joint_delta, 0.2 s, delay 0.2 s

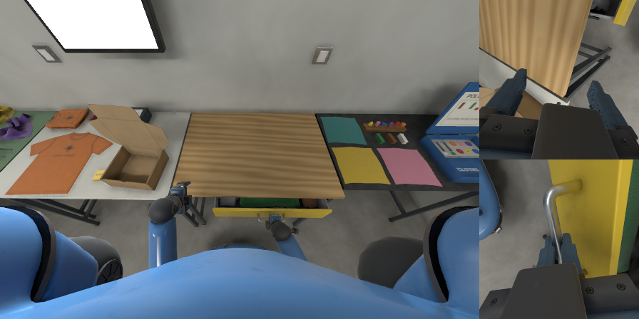R joints -18 -31 105 -10 -50 -67, 310 -173 695, 43 0 -90, 90 0 43, 12. L joints 6 -28 143 3 -81 -96, 367 233 930, 56 1 -83, -83 1 -56, 92. Torso joints 688. Base. Head 0 56. Camera 100 0 1602, 56 0 -83, 0 -100 0

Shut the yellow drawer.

R515538464483537497496 L501502499501499499500 B500500500
